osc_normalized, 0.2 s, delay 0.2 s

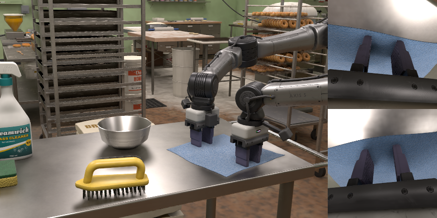R 665 -106 13, 0 0 -100, -97 -26 0, 35. L 619 71 13, 0 0 -100, 97 25 0, 36. Base. Camera 1224 893 423, -38 -89 -26, -92 39 1

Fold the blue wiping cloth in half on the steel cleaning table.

[0.004, 0.000, 0.000, 0.001, -0.007, 0.000, 0.43, -0.002, 0.003, -0.006, -0.011, 0.005, 0.000, 0.41, 0.000, 0.000, 0.000]
